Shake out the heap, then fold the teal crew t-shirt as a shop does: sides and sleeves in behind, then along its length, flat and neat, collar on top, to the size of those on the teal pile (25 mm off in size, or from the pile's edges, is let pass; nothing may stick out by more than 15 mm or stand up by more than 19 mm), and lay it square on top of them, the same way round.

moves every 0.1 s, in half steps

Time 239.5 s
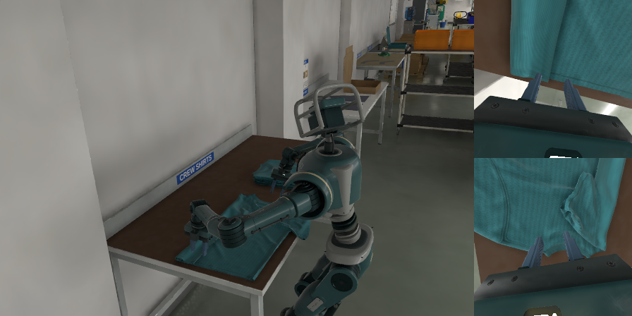C521 R539736712467594489406468513040e623680754 L449746607494600504589507456045e488681539

L499490502492500485500
hold
hold
B499500500
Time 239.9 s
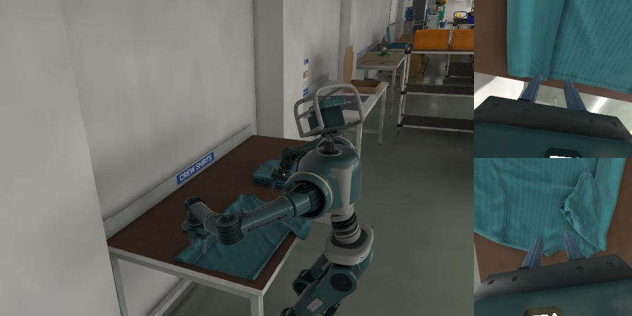C521 R539736712467594489406468513040e623680754 L449745607500600500589500455045e486680542

B493500500
B481500500
B468500500
B455500500
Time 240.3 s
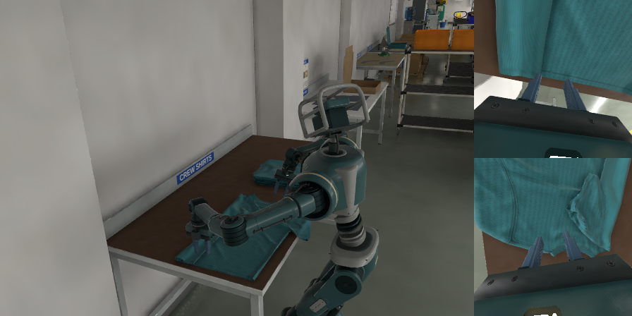C521 R543736710467594489406469513040e629680751 L453745605500600500590500455045e492680539

B446500499
B440500499
B437500499
B436500500
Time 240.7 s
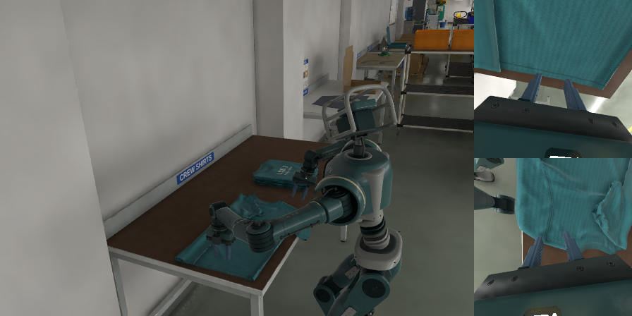C521 R565736699467594489406469513040e652680740 L475745595500600500589500455045e514680528

B439500500
B445500500
B454500499
B466500499
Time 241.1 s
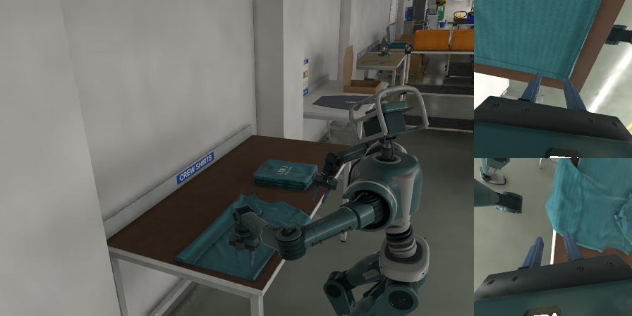C521 R590736687467594489406468513040e673680729 L499745583500600500589500455045e536680517

B478500500
hold
hold
hold
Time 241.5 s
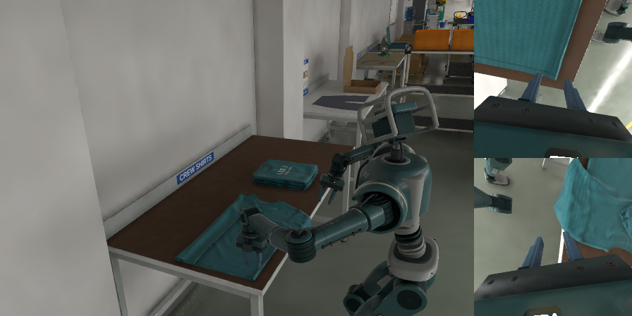C521 R594736685467594489406468513040e678680727 L504745580500600500589500455045e541680515

hold
hold
hold
hold
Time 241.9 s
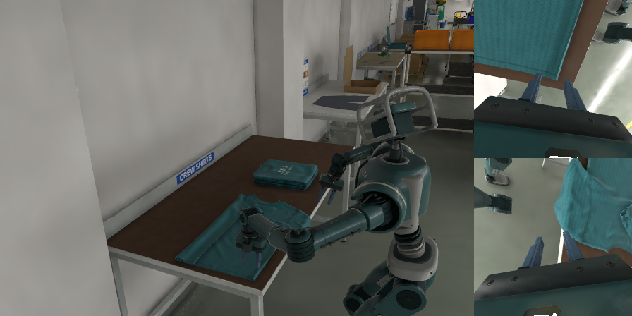C521 R594736685467594489406469513040e678680727 L504745580500600500589500455045e541680515

R498516499503498503503
R497532497506496508504
R495540496506496508500
R495540496506496508500
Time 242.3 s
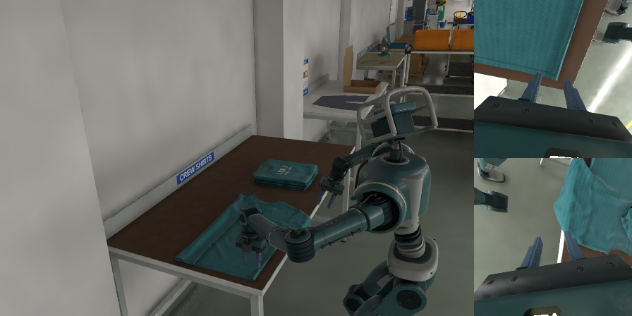C521 R594741684464593491407465510044e678681727 L504745580500600500589500455045e541680515

R493538496508496509500
R493538496507496511503
R495538496505496510500
R497540497506496508500
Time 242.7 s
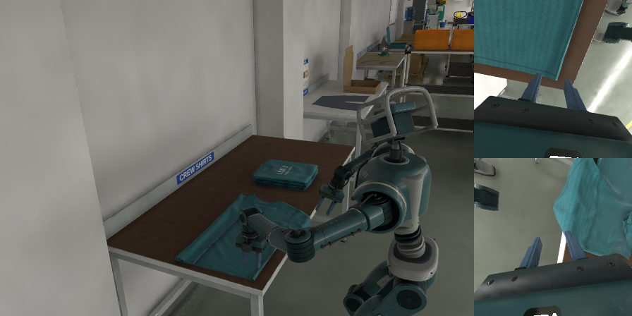C521 R592750683458590495409458505047e678685726 L504745580500600500589500455045e541680515

R495538496508496509500
R494538498508496509503
R494538498506496508500
R495538496505498510500
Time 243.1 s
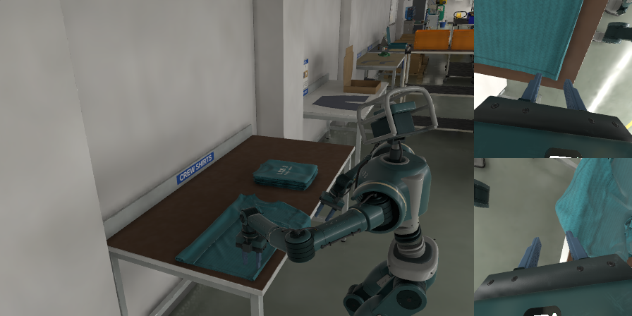C521 R592758683452588498412452500050e677689725 L504745580500600500589500455045e541680515

R495528496504500514500 L500502500
R497516497502502515500 L500504500
R501508498e513510493
R501502498501500503500e515518492
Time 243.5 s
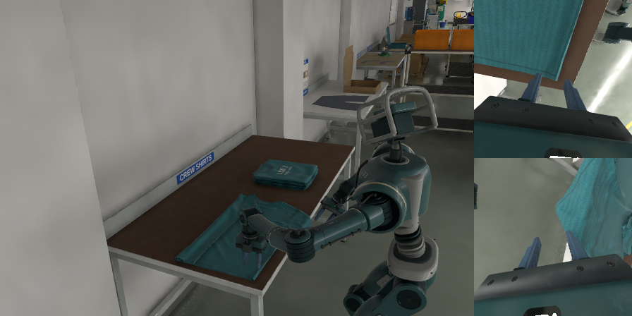C521 R591763682445584499416445499050e678692724 L504746580500600500589500455045e541681515

R500500500e516520490
Re516522488
Re519524487
Re517526485
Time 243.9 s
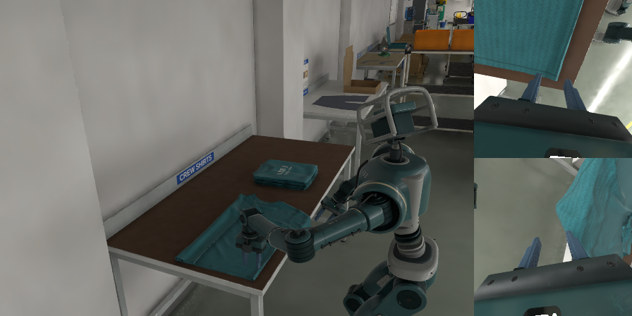C521 R591763682445583500417445499050e682697722 L504746580500600500589500455045e541681515

Re518528483
Re519530481
Re519532479
Re520534475
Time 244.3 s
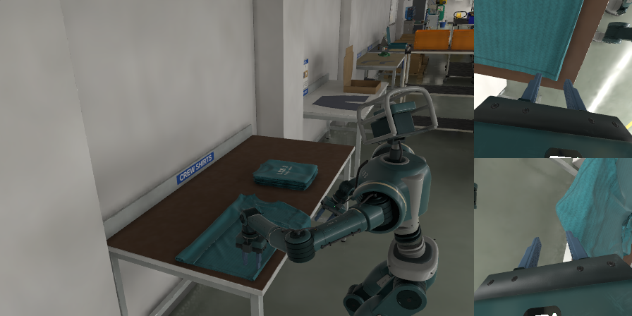C521 R591763682445583500417445499050e686703718 L504746580500600500589500455045e541681515

Re522538471
Re522542465
Re521546460
Re520548456
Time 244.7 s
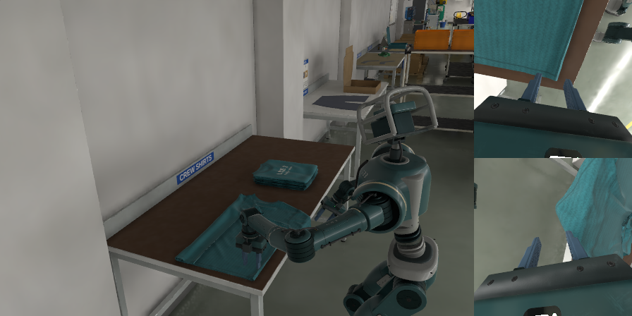C521 R591763682445583500417445499050e690711711 L504746580500600500589500455045e541681515

Re520550450
Re518552443
Re513556437
R499500502500500500500e511556432
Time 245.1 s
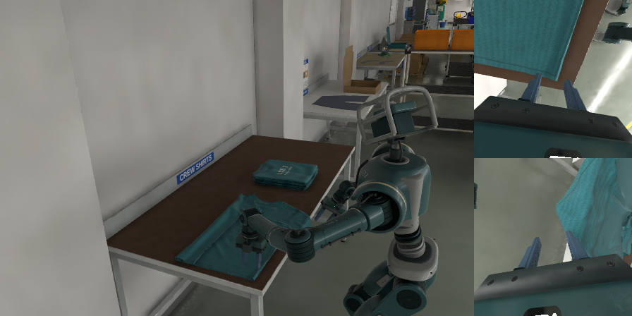C521 R591763682445583500417445499050e694722699 L504746580500600500589500455045e541681515

Re506554428
Re499552422
R501504498501500504500e505538432
R499508497501502511500e519514452 L499502497
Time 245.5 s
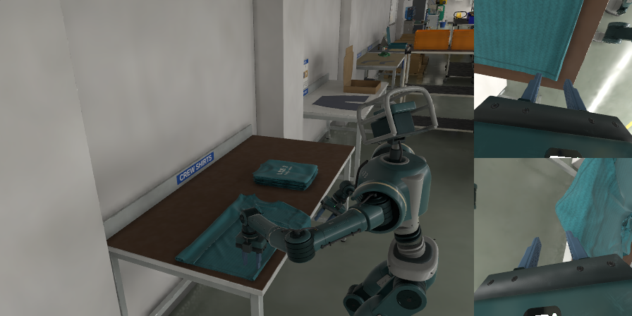C521 R591763682444583499417444499050e695732684 L504746580500600500589500455045e541681515

R499512497502502515500e527500467 L501504498
R499514497501502517500e530494472 L501506498
R499514496501502517503e529494474 L500506500
R499512496501504517500 L498504499
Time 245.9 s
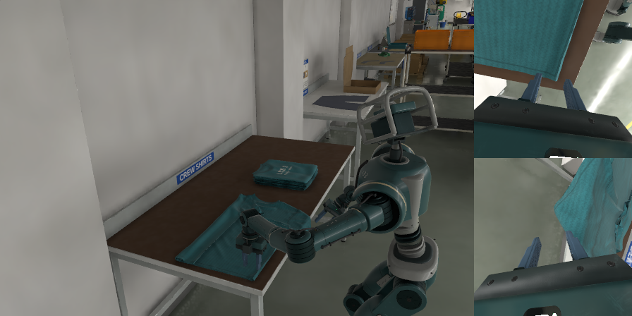C521 R591766681435576501424435500050e701732677 L504747580500600500589500455045e541681515

R499512496501504517500 L500504500
R499512497500502519500 L501504498
R499512497498502518500 L501504498
R499512496499502516500e518496470 L498504499
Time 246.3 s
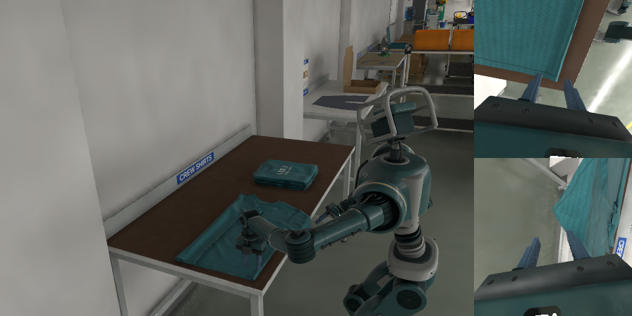C521 R591769680425566502434425501053e706730672 L504747580500600500589500455045e541681515

R499514496501502517500e514500462 L498504499
R501514496501502517500e513498466 L500506500
R501512496501502517500e512496474
R499512497501504517500e510496480 L500504500
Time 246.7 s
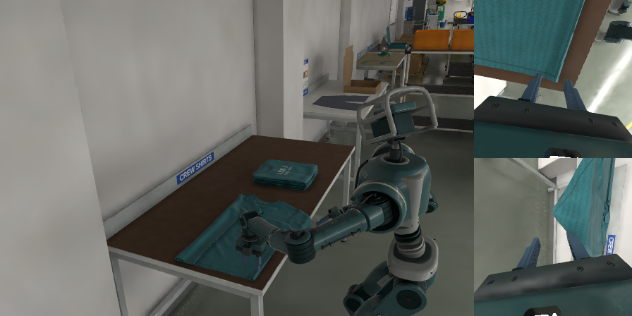C521 R591771680418556504444417502053e709730665 L504748580500600500589500455045e541681515

R501512496501504517500e509496486 L501504498
R501512496501502517500e507496490 L501506498
R501512496499502516500e505496497
R499512496499502516500e505496506 L498504499
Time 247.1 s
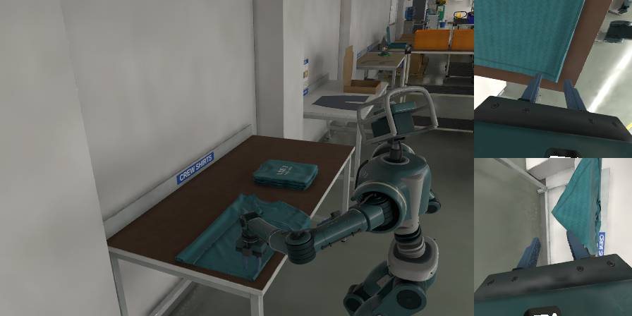C521 R591774679411546506454411503053e711729663 L504749579500600500589500455045e541682515

R499512496501502517500e502496515 L498506499
R501512498501502517500e500494521 L501506498
R501512498500502519500e497494530 L501504498
R499512496501502523500e491496541 L500504500
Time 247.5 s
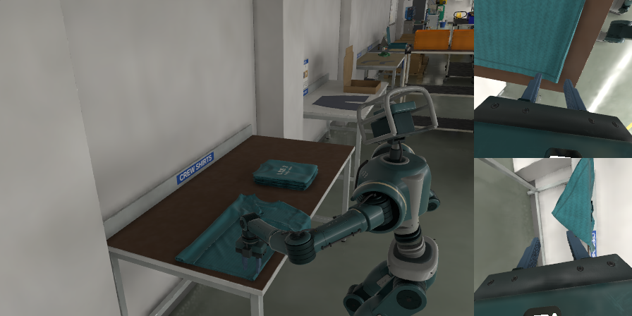C521 R591776678406534508466406503053e711728668 L504750579500600500589500455045e541682515

R498514493502502526500e484500543 L500504500
R497512495502502526500e478506535 L500504500
R497512495502502526503 L500506500
R498512493502500526500 L500506500
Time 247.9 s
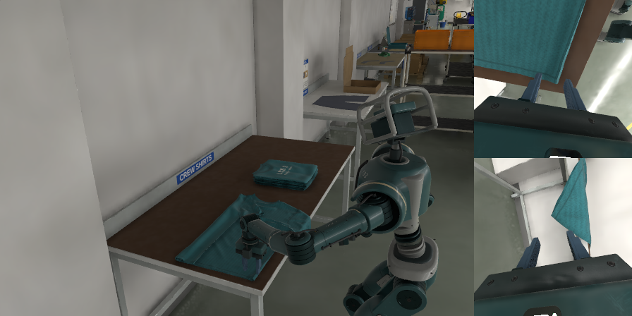C521 R591779677402515509485401501056e707729675 L504751579500600500589500455045e541683515

R499512491502500528500e464516520 L500504500
R498512493504502528500e462520515 L500504500
R498512493504502526500e460522506 L500506500
R498510493502502526500e460524502 L500506500
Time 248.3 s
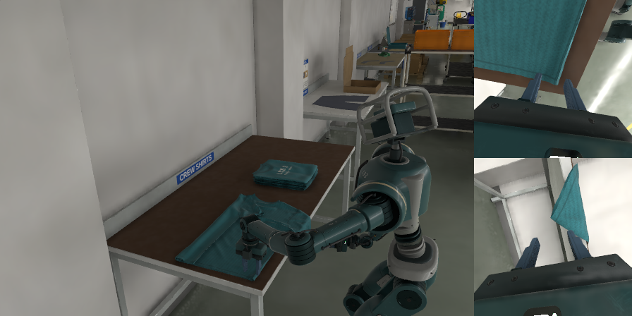C521 R591782675401494510506400499056e699733678 L504752579500600500589500455045e541683515

R500510494502502526500e457524497 L500504500
R500512494502502526500e452526491 L500504500
R500512494502502526500e447528490 L500506500
R500512494502502526500e442528490 L500506500
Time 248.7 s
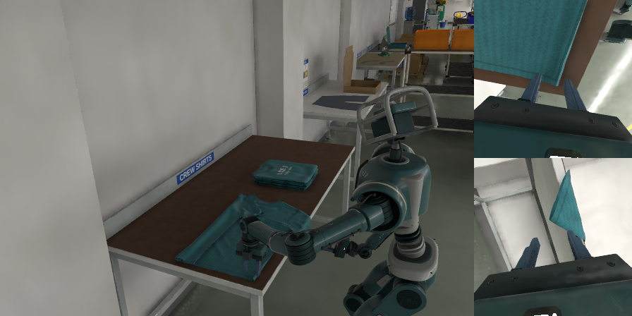C521 R591784673404475511525403497056e688739677 L504753579500600500589500455045e541683515

R502510494502500520500e452520491 L500504500
R501504496501500511500e477510495
hold
hold
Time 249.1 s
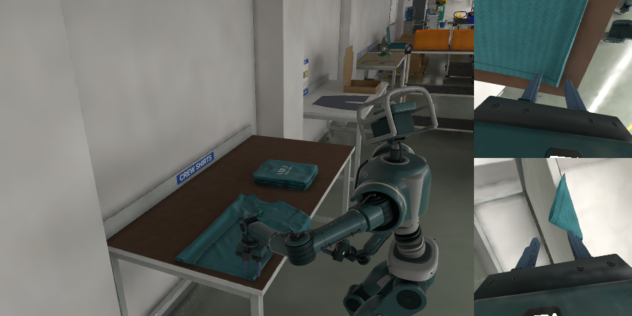C521 R591785673407466511534406496056e682741675 L504754579500600500589500455045e541684515

R499500502
hold
hold
R497500501 L498500499
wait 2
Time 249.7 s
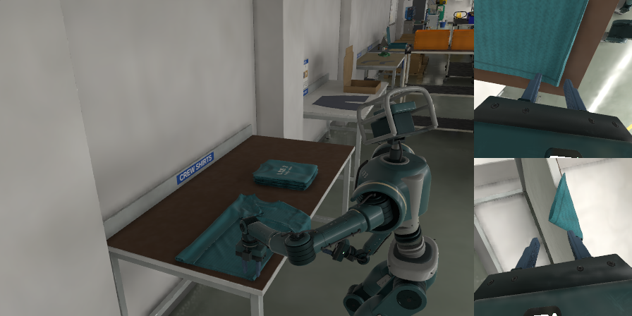C521 R591785673407466511534406496056e682741676 L504754579500600500589500455045e541684515

hold
R489494496500498506500
R475488492500496513496
R469484492502496515500e458510501
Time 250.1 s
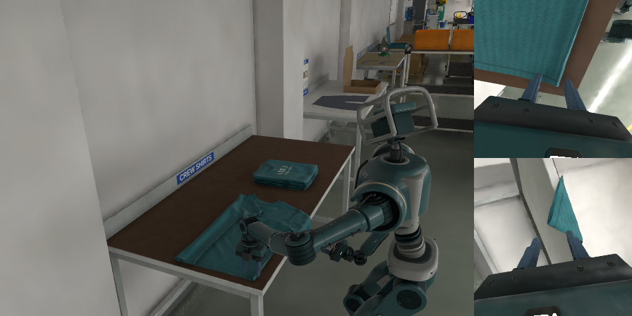C521 R587784672409460509540408497052e679742675 L504754579500600500589500455045e541684515

R469484492502496515500e454508506
R471484493502496515500e456508501
R471484493502494515496e456508493
R469484492502494515500e453506496
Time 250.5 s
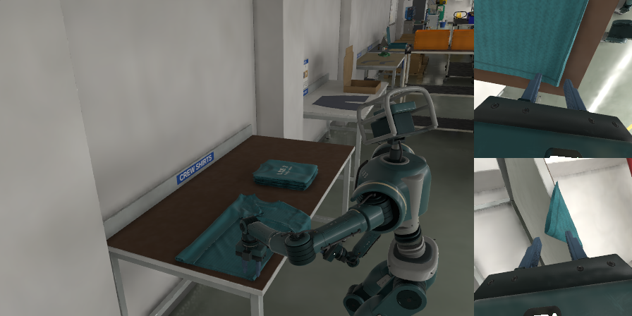C521 R581780670414450505550413497048e669744675 L504754579500600500589500455045e541684515

R471486493502496513500e452504500
R474490496501498509500e464502501
R477494499e477500499
R479496502e485500500
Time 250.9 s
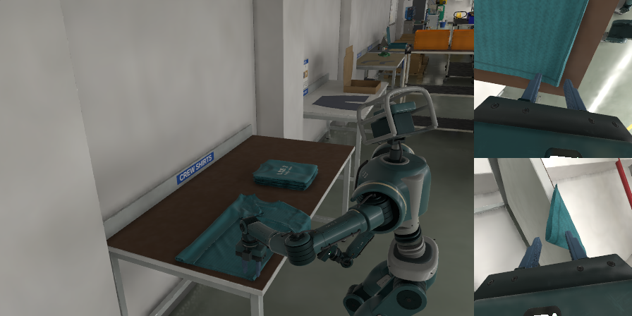C521 R575778670416445504555416497048e661745675 L504754579500600500589500455045e541684515

R479496502e486498498
R479496502
R479496502
R485498502
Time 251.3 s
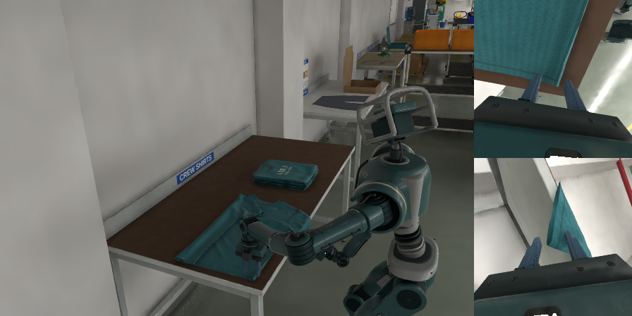C521 R571777670416445504555416497048e658745674 L504754579500600500589500455045e541683515

hold
hold
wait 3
R503500499
hold
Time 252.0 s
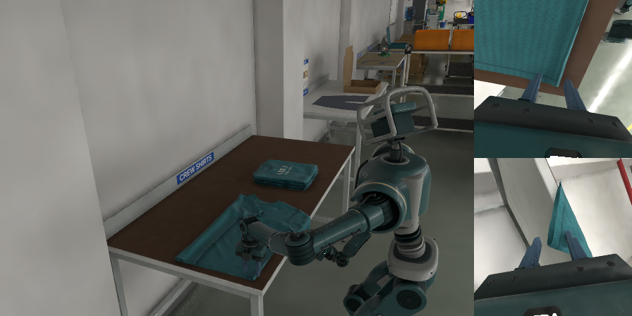C521 R571777670416445504555416497048e658745674 L504754579500600500589500455045e541683515

hold
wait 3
L500506500
L500514500
L500518500
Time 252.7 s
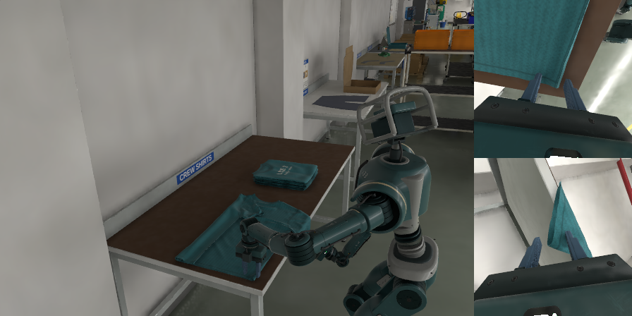C521 R571777670416445504555416497048e658745674 L504756579500600500589500455045e541684516

L499516502
hold
hold
L500500500
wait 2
L500504500
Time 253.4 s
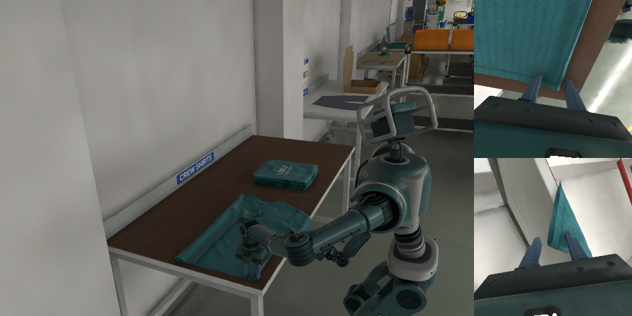C521 R571777670416445504555416497048e658745674 L504757580500600500589500455045e541685516

L500506500
hold
hold
hold
L500502500
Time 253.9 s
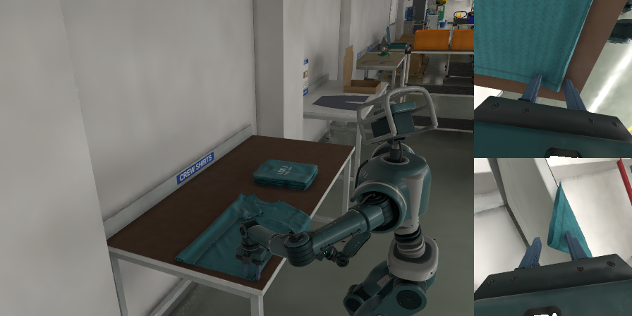C521 R571777670416445504555416497048e658745674 L504758580500600500589500455045e541685516

L500504500
L500504500
hold
hold
L502506501
L500508500
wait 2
